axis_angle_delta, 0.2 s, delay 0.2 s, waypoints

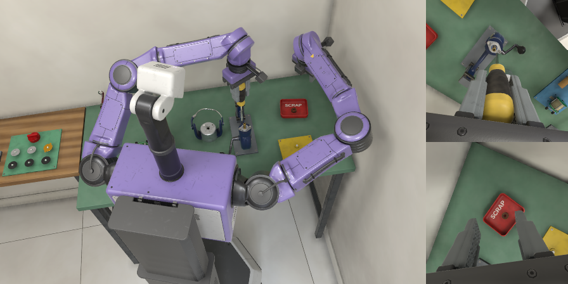R 599 -341 227, 36 -6 -93, -58 -80 -17, 48. L 387 -135 325, 0 0 -100, -73 68 0, 29. Base. Camera -450 -303 1281, 55 19 -82, 20 -98 -9

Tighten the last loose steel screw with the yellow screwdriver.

right position: 0.0 -0.1 -0.1; rotation: 0.89 0.45 0.05 0.1
left position: 1.1 -2.5 -0.6; rotation: 0.00 0.00 1.00 11.5; gripper: 0.0
base: 0.0 0.0 0.0
